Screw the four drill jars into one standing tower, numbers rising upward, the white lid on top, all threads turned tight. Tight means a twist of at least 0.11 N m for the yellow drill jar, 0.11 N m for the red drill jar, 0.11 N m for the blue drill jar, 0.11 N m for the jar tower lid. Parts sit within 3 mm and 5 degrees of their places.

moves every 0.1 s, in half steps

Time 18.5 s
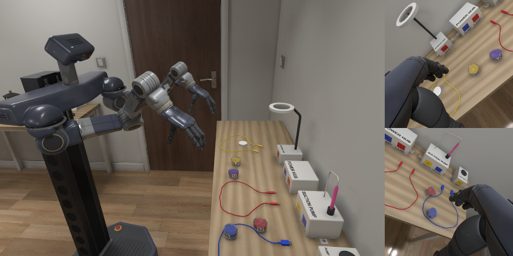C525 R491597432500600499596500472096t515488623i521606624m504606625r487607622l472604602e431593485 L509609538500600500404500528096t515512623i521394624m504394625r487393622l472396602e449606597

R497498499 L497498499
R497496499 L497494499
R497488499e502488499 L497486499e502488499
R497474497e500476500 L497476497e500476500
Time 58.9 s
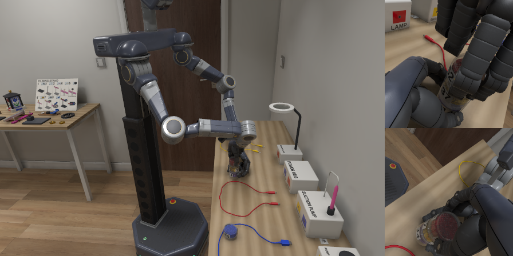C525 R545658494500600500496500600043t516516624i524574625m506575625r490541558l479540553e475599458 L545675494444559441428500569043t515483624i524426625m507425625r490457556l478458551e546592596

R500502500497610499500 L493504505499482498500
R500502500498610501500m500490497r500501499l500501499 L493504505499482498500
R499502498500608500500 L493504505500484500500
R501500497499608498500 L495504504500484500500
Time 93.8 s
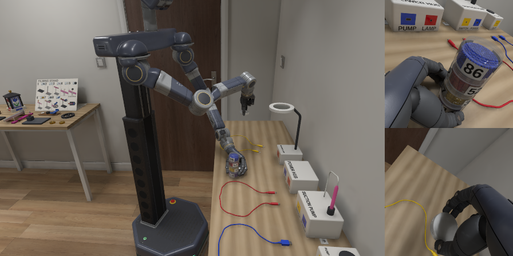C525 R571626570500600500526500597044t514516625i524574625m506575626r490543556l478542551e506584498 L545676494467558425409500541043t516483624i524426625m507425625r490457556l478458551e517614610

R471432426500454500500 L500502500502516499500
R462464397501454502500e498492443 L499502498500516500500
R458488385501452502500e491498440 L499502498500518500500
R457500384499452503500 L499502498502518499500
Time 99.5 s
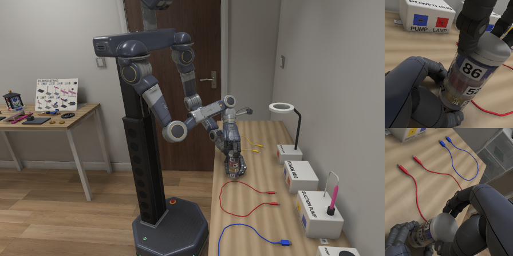C525 R545647493500600500505500400044t514515624i524574625m507575626r490543556l478542551e477610482 L545676494478558422404500527043t515483624i524426625m507425626r490457556l478458551e497620607

R499498498500494500500t500498500i500502500m500502500
R499498498500492500500t500497500i500503500m500503500
R498498501500474500500t500497500i500504500m500504500e483504483 L499502503500502500500
R498500501500446500500t500495500i500507500m500507500r500499502l500499502 L501502502500508500500
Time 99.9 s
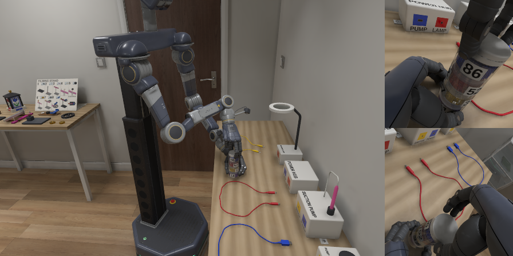C525 R545647493499600500521500402053t514511624i524578625m507579626r490543556l478542551e475611481 L545676494477558422404500528043t515483624i524426625m507425625r490457556l478458551e498620607

R500500500500420500500t501497500r500499504 L501502502500512500500
R500500500500402500500t501500500i500504500r501497505l501498506e414520468 L501502502502516499500
R499498503502394499500r500499506l501499503 L500502500502516499500
R497498503502392499500l501498503e412510475 L500502500500516500500
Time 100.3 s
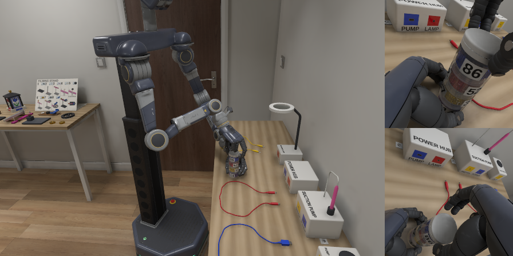C525 R545647493499600501582501442059t515510624i524583625m507584626r490540562l478540556e458615474 L545676494469558425408500539043t516483624i524426625m507425625r490457556l478458551e512616610

R499500503499390498500r500501503l501499503 L500502500500518500500
R501500502499390498500r500500502e460476436 L500502500500518500500
R498500501500392500500r500500502 L500502500500518500500
R496502499501396502500l500500501 L502502499500516500500
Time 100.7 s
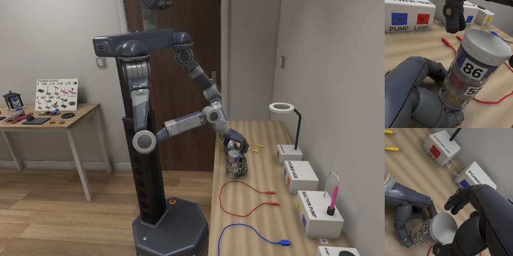C525 R545647494500600499598501521058t515510624i524583625m507584626r490540565l479539559e448610461 L545676494459558429414501550043t516483624i524426625m507425625r490457556l478458551e528608609

R496500499503400501500 L502502499502516499500
R497498499503402501500 L501502502502516499500
R499498498501400502500 L501502502500516500500
R500496500500394500500 L500502500501516502500
